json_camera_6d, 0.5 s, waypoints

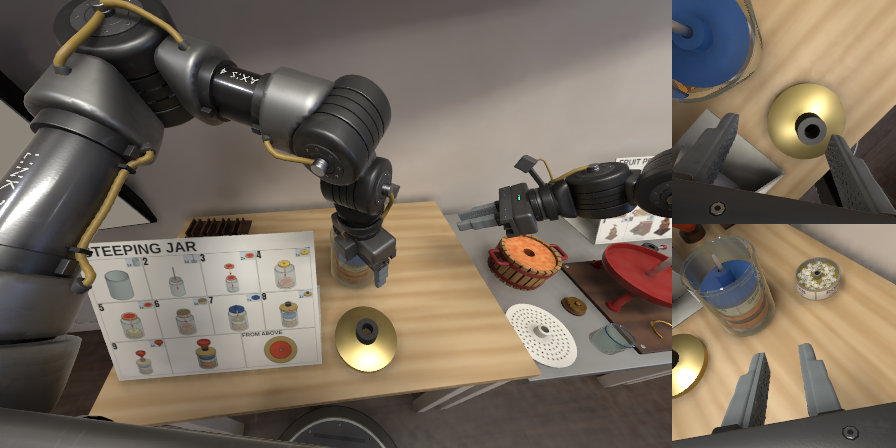R 291 -8 530, -69 22 68, 43 -64 64, 26. L 57 81 459, 14 66 74, 57 55 -60, 75. Base. Head 5 45. Camera 580, 0 -70 -71
{"right": {"position": [0.291, -0.008, 0.530], "rotation": [-0.580, -0.738, -0.347, 0.427, -0.637, 0.641], "gripper": 0.026}, "left": {"position": [0.057, 0.081, 0.459], "rotation": [0.807, -0.512, 0.296, 0.573, 0.554, -0.604], "gripper": 0.075}, "base": [0.000, 0.000, 0.000], "head": [0.091, 0.789]}

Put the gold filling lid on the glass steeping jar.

{"right": {"position": [0.290, -0.008, 0.531], "rotation": [-0.581, -0.738, -0.343, 0.430, -0.636, 0.641], "gripper": 0.026}, "left": {"position": [0.069, 0.180, 0.466], "rotation": [0.636, -0.550, 0.542, 0.772, 0.449, -0.450], "gripper": 0.075}, "base": [0.000, 0.000, -0.001], "head": [0.091, 0.789]}
